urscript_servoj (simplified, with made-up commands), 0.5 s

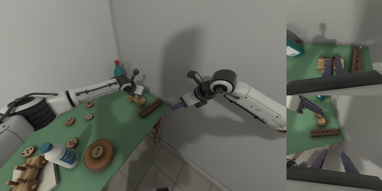R joints 44 57 -40 123 -118 87 29, 479 -237 855, 40 17 -90, 38 -93 0, 59. L joints 76 13 -87 72 54 -51 -142, 662 -37 810, 56 -33 -76, -51 -86 0, 9. Torso joints 287. Base. Head -6 43. Camera 152 -8 1262, 73 -7 -68, -10 -100 0
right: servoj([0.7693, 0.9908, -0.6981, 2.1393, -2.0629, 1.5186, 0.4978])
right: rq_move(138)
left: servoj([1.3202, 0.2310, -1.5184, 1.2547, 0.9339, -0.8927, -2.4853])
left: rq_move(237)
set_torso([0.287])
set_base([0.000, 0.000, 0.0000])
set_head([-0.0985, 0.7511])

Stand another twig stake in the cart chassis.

right: servoj([0.7705, 0.9879, -0.6995, 2.1325, -2.0628, 1.5183, 0.4941])
left: servoj([1.2996, 0.2219, -1.5258, 1.2284, 0.9236, -0.8688, -2.4910])
left: rq_move(255)
set_base([0.000, 0.000, 0.0002])
